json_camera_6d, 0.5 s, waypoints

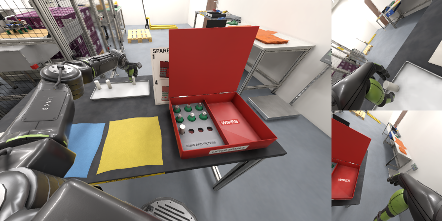R 490 -110 175, 0 70 72, 34 -67 65, 96, tips 15 -12 123, 21 106 124, 4 106 125, -13 107 122, -28 104 102. L -220 -219 806, -11 59 80, -22 77 -60, 42, tips 15 -18 124, 24 -75 126, 6 -76 125, -10 -40 66, -21 -39 59. Base. Head 20 46. Camera 484, 0 -69 -72
{"right": {"position": [0.490, -0.110, 0.175], "rotation": [-0.940, -0.247, 0.237, 0.343, -0.675, 0.654], "gripper": 0.096, "thumb": [0.015, -0.012, 0.123], "index": [0.021, 0.106, 0.124], "middle": [0.004, 0.106, 0.125], "ring": [-0.013, 0.107, 0.122], "little": [-0.028, 0.104, 0.102]}, "left": {"position": [-0.220, -0.219, 0.806], "rotation": [0.970, 0.239, -0.041, -0.216, 0.772, -0.598], "gripper": 0.042, "thumb": [0.015, -0.018, 0.124], "index": [0.024, -0.075, 0.126], "middle": [0.006, -0.076, 0.125], "ring": [-0.010, -0.040, 0.066], "little": [-0.021, -0.039, 0.059]}, "base": [0.000, 0.000, 0.000], "head": [0.348, 0.801]}

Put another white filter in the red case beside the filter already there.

{"right": {"position": [0.490, -0.110, 0.175], "rotation": [-0.940, -0.248, 0.236, 0.342, -0.675, 0.654], "gripper": 0.096, "thumb": [0.015, -0.012, 0.123], "index": [0.021, 0.106, 0.124], "middle": [0.004, 0.106, 0.125], "ring": [-0.013, 0.107, 0.122], "little": [-0.028, 0.104, 0.102]}, "left": {"position": [-0.220, -0.220, 0.806], "rotation": [0.970, 0.239, -0.041, -0.216, 0.772, -0.598], "gripper": 0.024, "thumb": [0.015, -0.026, 0.124], "index": [0.024, -0.064, 0.126], "middle": [0.006, -0.066, 0.125], "ring": [-0.010, -0.040, 0.065], "little": [-0.021, -0.039, 0.059]}, "base": [0.000, 0.000, 0.000], "head": [0.346, 0.801]}
